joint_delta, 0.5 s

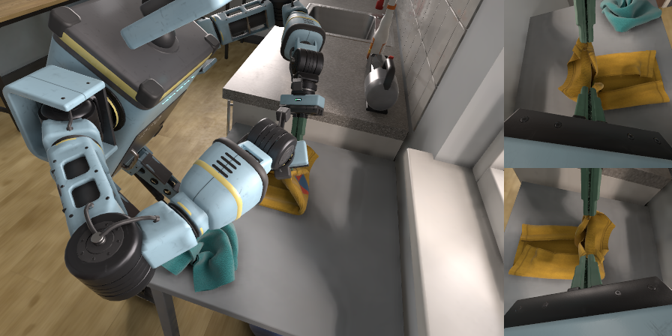R joints 119 45 -77 113 -78 61 -45, 501 -66 938, 11 65 -76, 92 23 32, 2. L joints 148 41 -112 114 -67 40 -44, 500 50 933, 15 -61 -78, -93 19 -33, 3. Torso joints 315. Base. Camera 564 -642 1437, -19 72 -67, 94 32 8

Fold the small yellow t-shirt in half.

R449533501573494481391498 L455533507565473482394497 T501 B500500500
